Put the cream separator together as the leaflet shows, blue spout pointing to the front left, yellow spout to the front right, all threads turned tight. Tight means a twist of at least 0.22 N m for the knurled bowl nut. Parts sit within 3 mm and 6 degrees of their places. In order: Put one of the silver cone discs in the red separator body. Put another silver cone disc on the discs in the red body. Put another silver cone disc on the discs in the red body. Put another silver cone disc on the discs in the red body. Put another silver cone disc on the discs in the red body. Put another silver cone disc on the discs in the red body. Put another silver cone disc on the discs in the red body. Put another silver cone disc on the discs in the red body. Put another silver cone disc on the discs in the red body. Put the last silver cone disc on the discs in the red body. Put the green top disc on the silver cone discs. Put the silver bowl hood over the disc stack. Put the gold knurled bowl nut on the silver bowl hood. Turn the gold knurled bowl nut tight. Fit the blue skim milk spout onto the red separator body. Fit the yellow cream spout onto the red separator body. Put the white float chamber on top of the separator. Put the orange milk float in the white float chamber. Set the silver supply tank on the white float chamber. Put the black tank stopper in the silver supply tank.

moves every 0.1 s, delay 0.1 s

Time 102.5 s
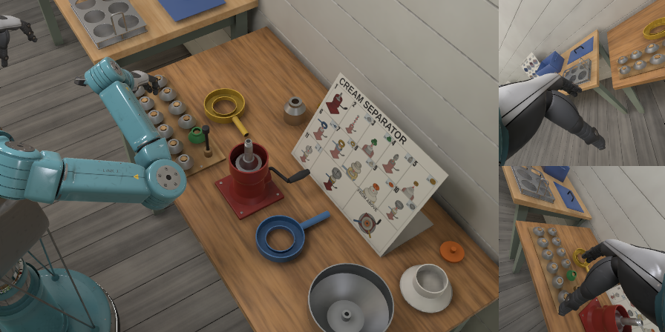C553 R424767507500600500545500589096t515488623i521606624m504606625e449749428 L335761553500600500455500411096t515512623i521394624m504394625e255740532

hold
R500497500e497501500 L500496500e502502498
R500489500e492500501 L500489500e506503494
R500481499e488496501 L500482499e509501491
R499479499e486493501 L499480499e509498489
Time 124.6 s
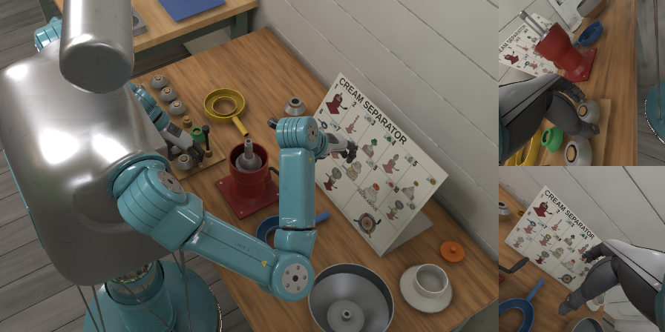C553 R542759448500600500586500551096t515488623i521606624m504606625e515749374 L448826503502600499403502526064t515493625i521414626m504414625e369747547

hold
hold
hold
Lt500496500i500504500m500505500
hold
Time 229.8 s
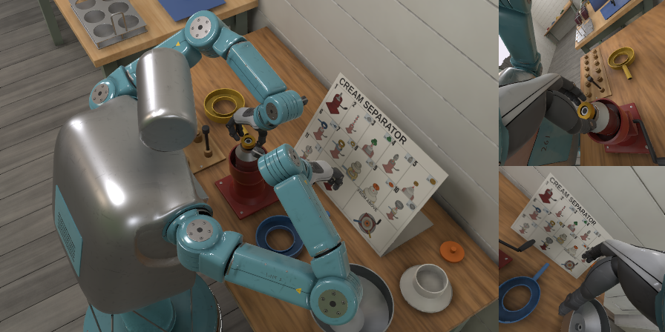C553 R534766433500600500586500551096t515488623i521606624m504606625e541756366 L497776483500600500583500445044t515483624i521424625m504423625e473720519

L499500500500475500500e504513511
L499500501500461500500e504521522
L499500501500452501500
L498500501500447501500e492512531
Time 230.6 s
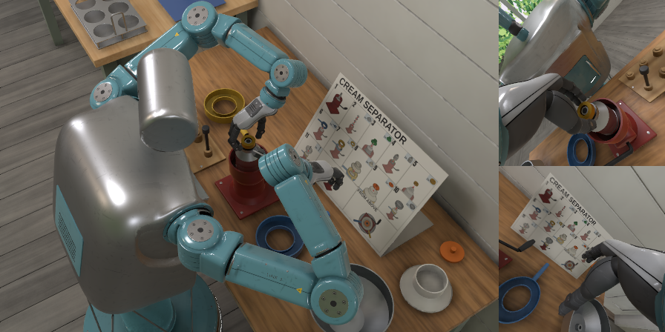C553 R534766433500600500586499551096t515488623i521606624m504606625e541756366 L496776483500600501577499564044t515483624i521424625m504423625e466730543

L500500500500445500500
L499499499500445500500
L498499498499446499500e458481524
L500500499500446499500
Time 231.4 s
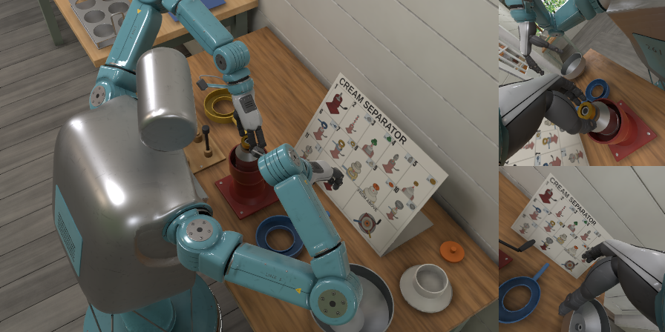C553 R534766434500600500586500551096t515488623i521606624m504606625e541756366 L496776482499600500435499576044t515483624i521424625m504423625e435707551

L500500500500467499500e479461463
L500500501500472500500e492483481
L500501501500472500500e500493490
L501500500500467500500e505494488
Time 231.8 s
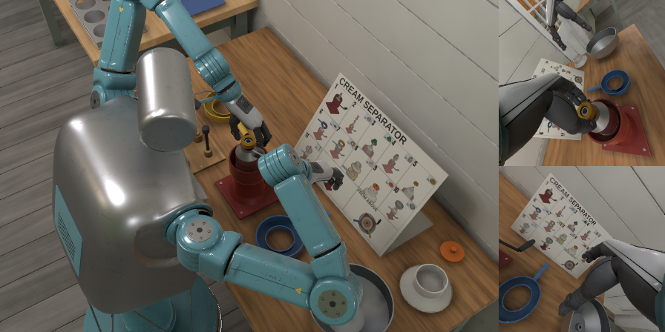C553 R534766434500600500586500551096t515488623i521606624m504606625e541756366 L496776482499600500408499540044t515483624i521424625m504423625e430697540

L502499499500461500500e510493483
L502499500500456500500e517493477
L502500500501451500500e528497474
L501500500501447500500e538504474
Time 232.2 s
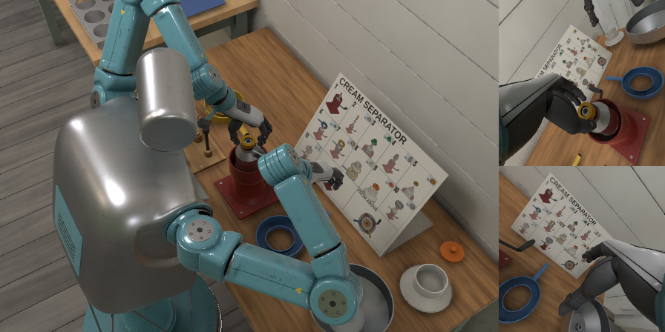C553 R534765434500600500586500551096t515488623i521606624m504606625e541756366 L497775482499600500402499479044t515483624i521424625m504423625e437694532

L501501500500445499500e546513477
L501501500500445499500e549521480
L500501500500446500500e544521477
L500501501500446501500e533516473
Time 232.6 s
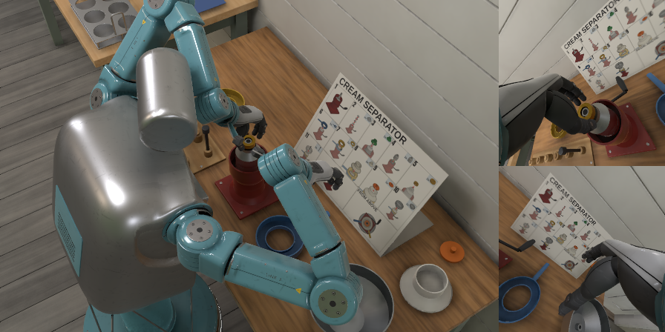C553 R534766434500600500586500551096t515488623i521606624m504606625e541756366 L498775482501600499446500416044t515483624i521424625m504423625e455701523

L500500501500445501500e532521480
L500501501500450501500e528523486
L500501501500460501500
L499501501501473500500
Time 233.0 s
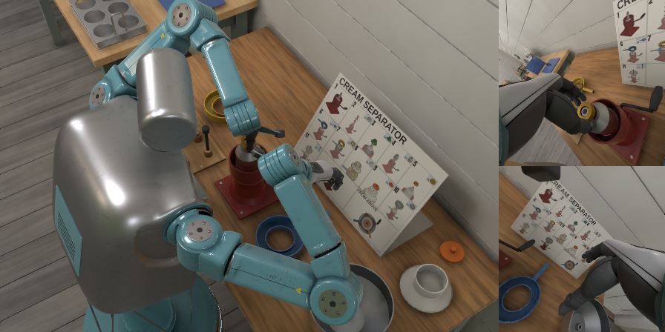C553 R534766434500600500586500551096t515488623i521606624m504606625e541756366 L498775483500600499514499401044t515483624i521424625m504423625e466709516

L499500500501487500500
hold
hold
Lt500497500i500502500m500502500
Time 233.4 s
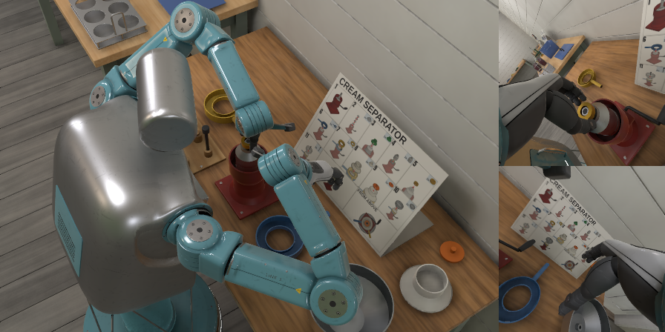C553 R534766434500600500586500551096t515488623i521606624m504606625e541756366 L497775483500600500526500403044t515483624i521424625m504423625e466709514

Lt500491500i500508500m500508500
Li500509500m500509500
Lt500495499i500503499m500501499
Lt501492498i499502499m500500499
Lt501487497i499505499m501502499
L500500500500501500500t501488497
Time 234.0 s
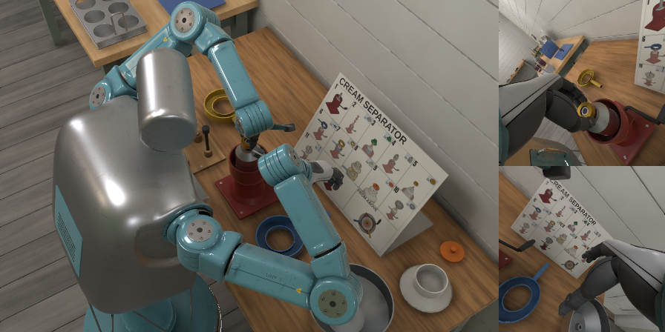C553 R534766433500600500586500551096t515488623i521606624m504606625e541756366 L497776482500600500525500403032t515476624i521430625m504429625e466709514

L500500501500511500500t501488497i500507498m500504499
L500500500500523500500i500508498m500505499
L500500500499537500500m500504499
L500500499499548500500t500487497
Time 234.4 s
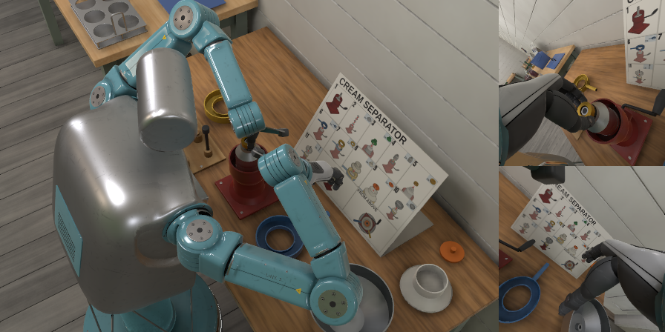C553 R534766433500600500586500551096t515488623i521606624m504606625e541756366 L497776482500600500485500401031t516476624i521431625m504430625e465708518

L500500499500553500500
L500500499500554500500
L499500499499554500500e483510544
L499500500499554500500
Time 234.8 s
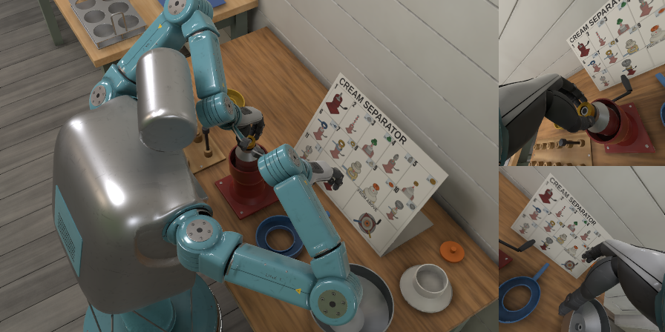C553 R534766434500600500586500551096t515488623i521606624m504606625e541756366 L497776482500600500426500433031t516476624i521431625m504430625e459711533

L499500500500554500500
L499500500500554500500e478530550
L499500500499554500500
L499500500499554500500
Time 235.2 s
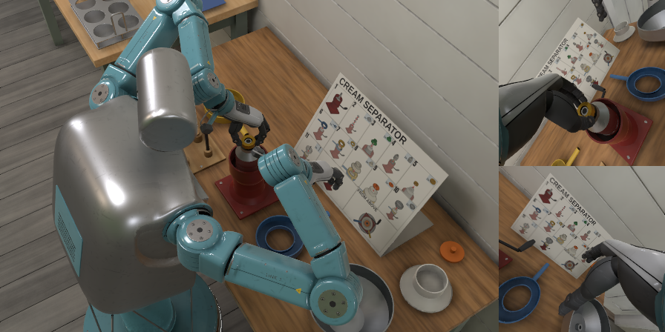C553 R534765434500600500586499551096t515488623i521606624m504606625e541756365 L496776482500600500400500506031t516476624i521431625m504430625e451723553

L499500501499554500500
L499500501500553500500
L500500501500552500500
L500500501500552501500
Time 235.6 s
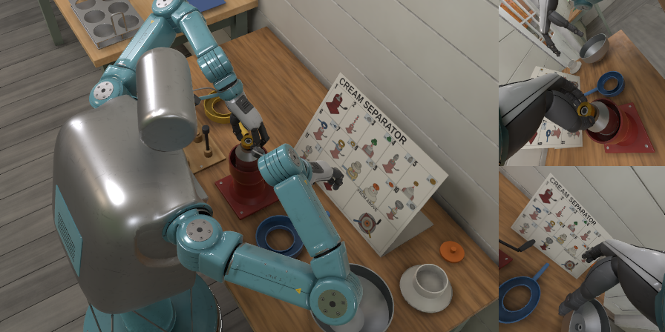C553 R534766434500600500586500551096t515488623i521606624m504606625e541756365 L496776482500600500432500574031t516476624i521431625m504430625e447739563

L500500501500553501500e520526494
L500500501500554500500t499488498i500507499
L500500501500554500500
L500500501500555501500
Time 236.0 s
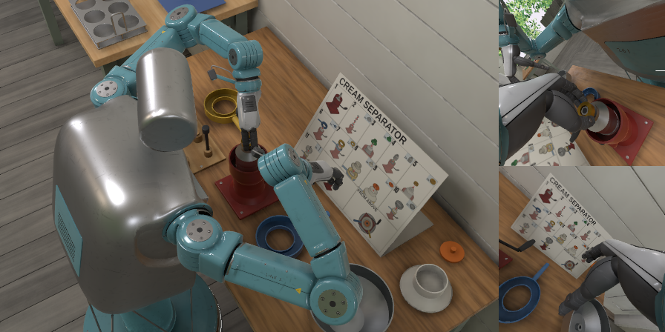C553 R534766434500600500586500551096t515488623i521606624m504606625e541756366 L496776483501600500502500600031t516475624i522430625m504430625e457750559

L501500500500555501500e537507466
L501500500501555500500e534499464
L500500500501556500500e528482463
L501500500501556500500e523471462
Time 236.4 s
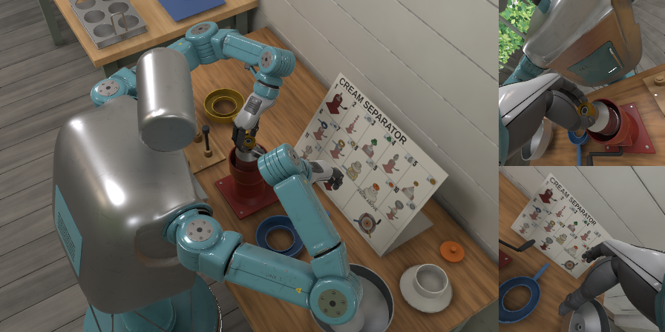C553 R534766434500600500586500551096t515488623i521606624m504606625e541756366 L496776483500600499573501568031t516475624i522431625m504429625e470749545

L501500500501555500500e517463462
L501500500501555500500e512459461
L501500499502555500500e504453461
L501500499502555499500e497448459
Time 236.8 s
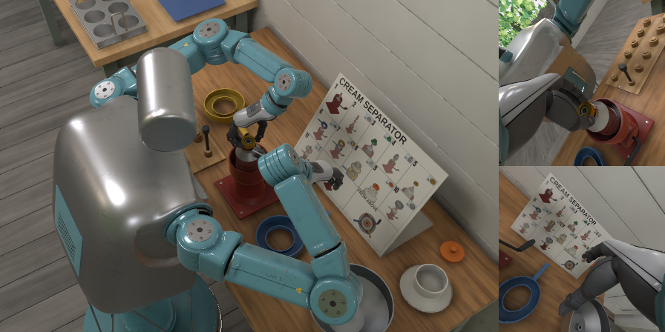C553 R534766434500600500586500551096t515488623i521606624m504606625e541756366 L497776483500600498600500496031t516475624i522431625m504429625e475733530

L501500500501548499500e493456466
L500500500501538500500e494471475
L500500500502524500500
hold
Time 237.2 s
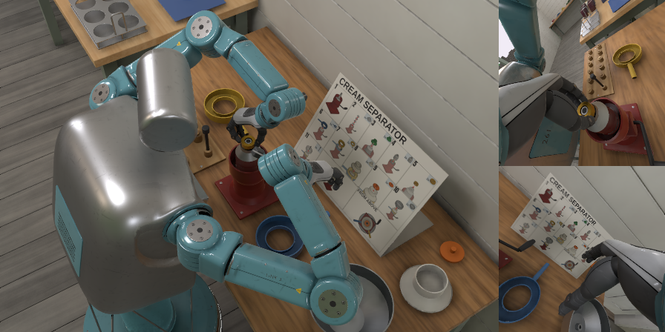C553 R534766433500600500586500551096t515488623i521606624m504606625e541756366 L497776483500600499583500444031t516475624i522431625m504429625e473720520

hold
Lt498489498i499506499
L500500500500500500500t499495499i500503499m500502499
Lt501500500i500499500m500499500
Lt500501500
Lt500502500i500498500m500498500
Lt500502500i500498500m500498500
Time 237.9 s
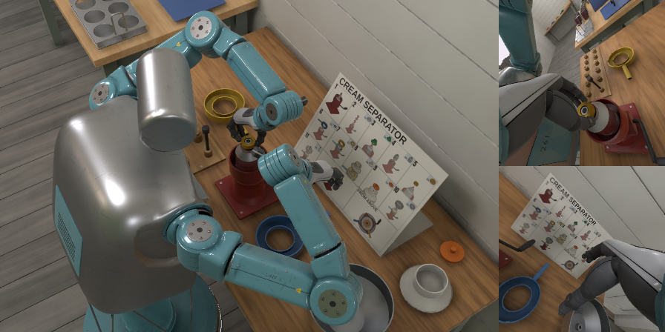C553 R534766434500600500586500551096t515488623i521606624m504606625e541756366 L497776483500600500582500442035t516478625i522429625m504428625e473720519

Lt500504500i500496500m500496500
Lt500505500i500496500m500496500
Lm500498500
hold
hold
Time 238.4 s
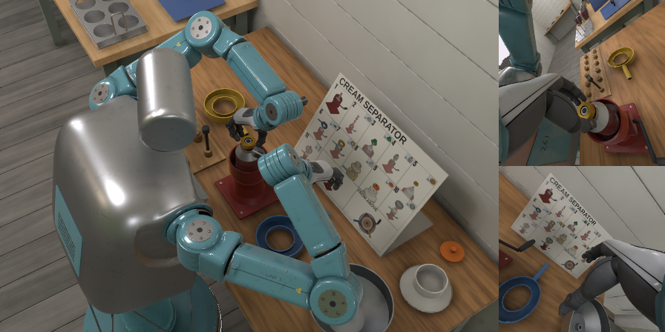C553 R534766434500600500586500551096t515488623i521606624m504606625e541756366 L497776483500600500582500442044t515483625i522424625m504424625e473720519

L500500500500491500500
L499500500500479500500e502508508
L499500501500466500500e503518519
L499500501500455500500e500519526
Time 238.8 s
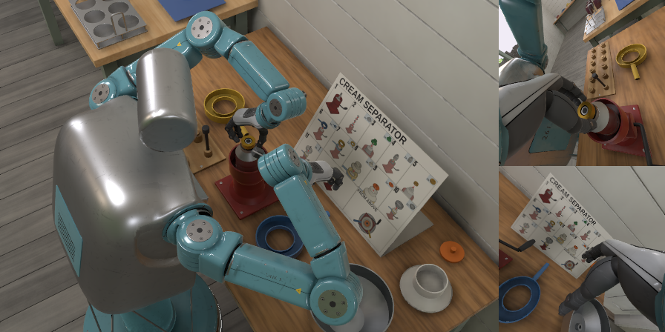C553 R534766433500600500586500551096t515488623i521606624m504606625e541756366 L497776483500600500594500467044t515483625i522424625m504424625e474724523

L498500501500448500500
L498500500500446500500
L499500500500447500500e483506537
L499500500500447501500e482516540
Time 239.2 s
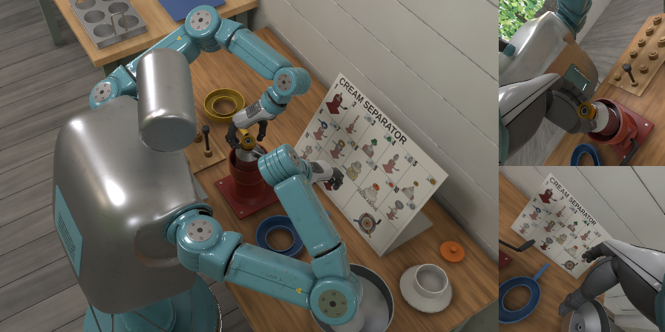C553 R534766433500600500586500551096t515488623i521606624m504606625e541756366 L496776483501600500591499542044t515483625i522424625m504424625e469728537

L499500500500446501500e478521543
L499499499500446500500
L499499499499446499500
L499500499499447499500e459484527
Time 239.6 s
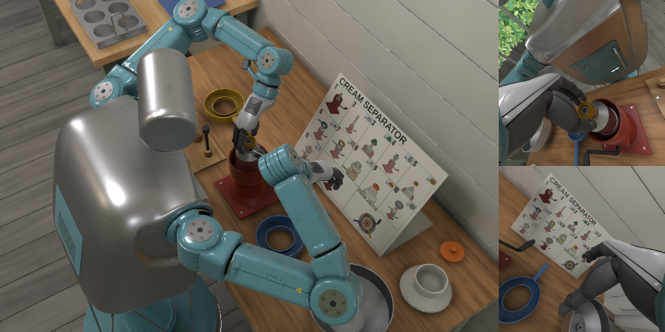C553 R534766434500600500586500551096t515488623i521606624m504606625e541756366 L496776483500600501534499594044t515483625i522424625m504424625e457731553

L499500499500447500500
L500499498500446500500e458464507
L500500498500446499500
L500500499500447499500e459442477
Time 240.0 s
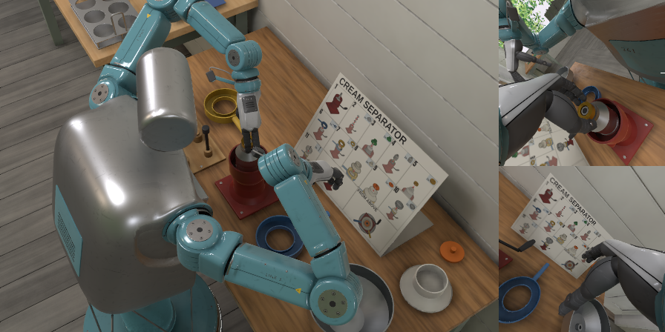C553 R534766434500600500586500551096t515488623i521606624m504606625e541756366 L496776482499600501458499591044t515483625i522424625m504424625e440717556

L500499499500454499500
L500499500500464499500
L500500500500470500500e485470469
L500501501501471500500e496487484
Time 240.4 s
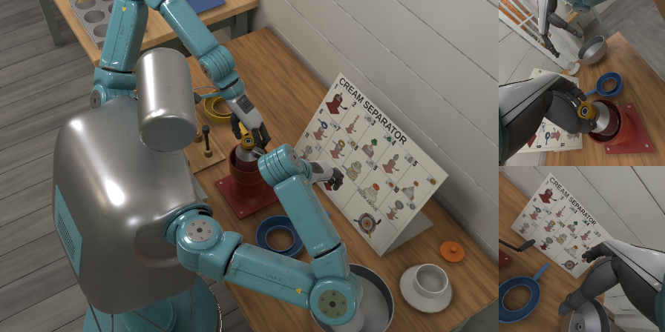C553 R534766433500600500586500551096t515488623i521606624m504606625e541756366 L496776482499600500416500554044t515483625i522424625m504424625e429698542

L501500500501468500500e504494489
L502499500500463499500e508494486
L502499499500458499500e513493480
L502500500500453500500e523495476
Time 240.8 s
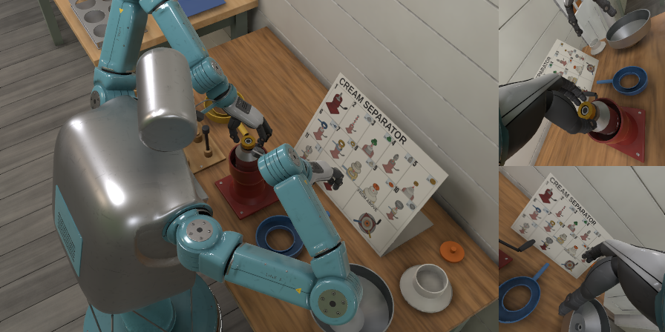C553 R534766434500600500586500551096t515488623i521606624m504606625e541756366 L497776482500600500400500505044t515483625i522424625m504424625e433695536

L502500500500449500500e535502476
L501500500500446500500e544510477
L501500501500446500500e548518479
L501501501500446500500e549525481
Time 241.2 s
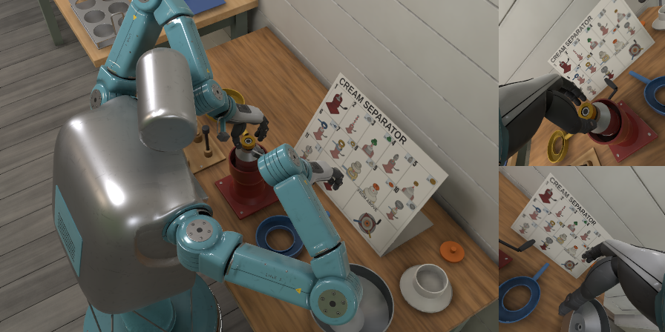C553 R534766433500600500586500551096t515488623i521606624m504606625e541756366 L497775482500600500424500434044t515483625i522424625m504424625e449698527

L500501501500446500500e541523478
L500501501500446501500e534521478
L500501501501449501500e525516479
L499501501501458501500e520517487
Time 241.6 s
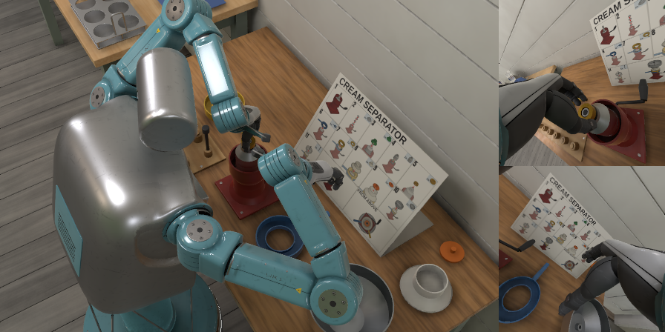C553 R534766433500600500586500551096t515488623i521606624m504606625e541756366 L498775483500600500492500400044t515483625i522424625m504424625e464707518

L500501500500470500500e514514494
L500500500500485500500
L500500500500495500500
hold
